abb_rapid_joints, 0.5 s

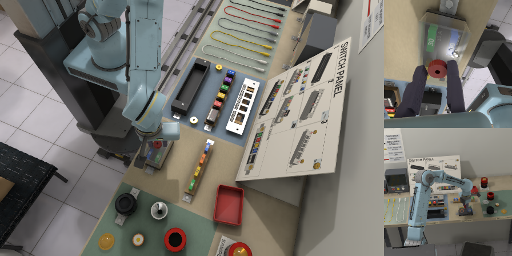R joints 13 36 -43 102 13 63 159, 430 -343 74, 0 0 -100, -91 -42 0, 29. Torso joints 468. Camera 619 -590 715, -14 46 -88, 93 37 4
MoveAbsJ [13.3,36.5,-43.0,101.6,13.1,63.1,158.9], vmax, fine, tool0;
g_MoveTo 29.2;
Set_torso [468.1];

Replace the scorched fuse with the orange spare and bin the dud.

MoveAbsJ [14.7,36.0,-40.9,101.3,11.9,62.5,153.2], vmax, fine, tool0;
g_MoveTo 18.0;
